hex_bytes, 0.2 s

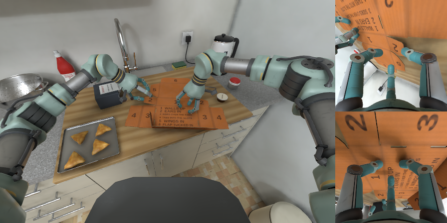R 95 474 476, -22 98 1, -52 -11 -85, 43, tips 0 -30 146, 26 14 146, -26 15 147. L -106 440 530, 61 76 20, -72 65 -24, 47, tips 0 35 148, 25 -15 146, -26 -15 147. Base. Head 0 47. Camera 526, 0 73 68, 100 0 0

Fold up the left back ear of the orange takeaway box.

8008008008008008009D280081780B8008008008008008008127837E57A87FB7FCB408007E77F6800800800800800800800800800800800
